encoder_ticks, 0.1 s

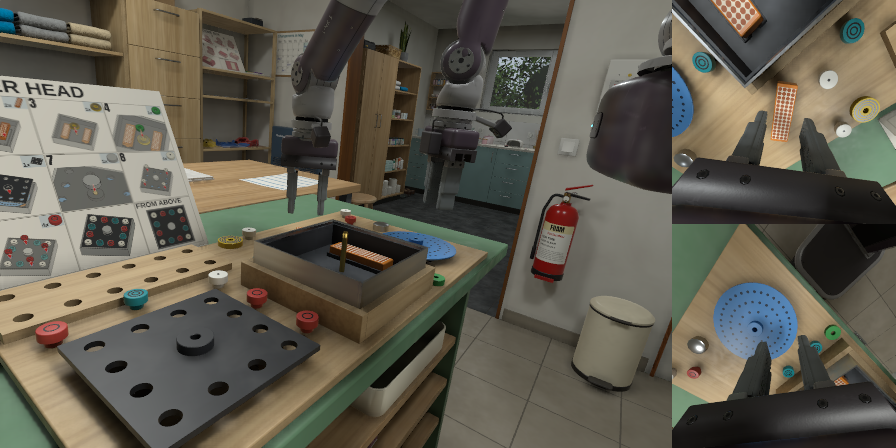R joints -15 27 30 112 2 10 -41, 363 -108 128, 1 1 -100, -81 59 0, 35. L joints -19 67 11 56 0 47 -31, 560 18 89, -1 1 -100, 77 64 0, 42. Torso joints 851. Base. Camera 121 534 262, 56 -78 -28, -80 -60 9
1878,2358,2390,3325,2066,2158,1586,35,1832,2809,2172,2686,2046,2579,1694,42,851,0,0,2048

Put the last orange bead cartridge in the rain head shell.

1878,2358,2389,3325,2060,2160,1594,35,1825,2851,2161,2648,2050,2580,1700,42,851,0,0,2048
